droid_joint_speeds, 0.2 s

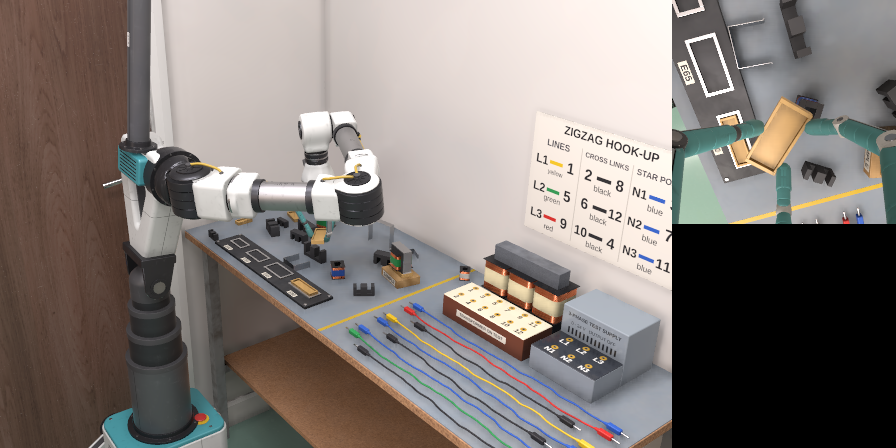R joints 102 55 -84 121 -86 97 -71, 426 -172 936, 6 -3 -100, 73 -68 6, 46, tips 0 -28 200, 25 15 200, -26 15 200. Torso joints 269. Base. Camera -622 -1761 1837, 51 75 -42, 82 -57 0

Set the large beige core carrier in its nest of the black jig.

[-0.04, -0.48, 0.01, 0.34, -0.01, -0.04, -0.18, 0.82, 0.000, 0.000, 0.000, 0.000, 0.000, 0.000, 0.000, 0.000, 0.000, 0.004, 0.000, 0.000, 0.00]
